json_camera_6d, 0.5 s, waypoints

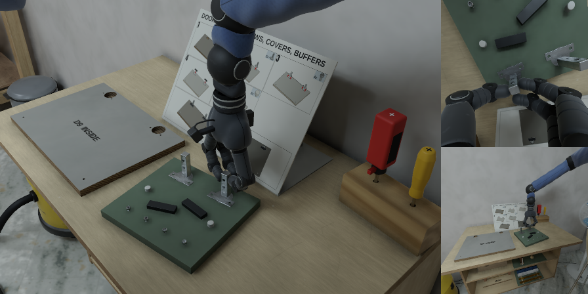R 19 68 942, 2 81 59, -46 -52 72, 5, tips 0 -17 158, 15 15 160, -15 7 158. Base. Camera 662, -1 -81 -59
{"arm": {"position": [0.019, 0.068, 0.942], "rotation": [-0.886, 0.284, -0.367, -0.464, -0.517, 0.720], "gripper": 0.005, "thumb": [0.000, -0.017, 0.158], "index": [0.015, 0.015, 0.160], "middle": [-0.015, 0.007, 0.158]}, "base": [0.000, 0.000, 0.000]}

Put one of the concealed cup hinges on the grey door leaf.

{"arm": {"position": [0.018, 0.045, 0.928], "rotation": [-0.886, 0.285, -0.367, -0.464, -0.516, 0.720], "gripper": 0.000, "thumb": [0.000, -0.012, 0.156], "index": [0.015, 0.008, 0.157], "middle": [-0.015, 0.006, 0.158]}, "base": [0.000, 0.000, 0.000]}
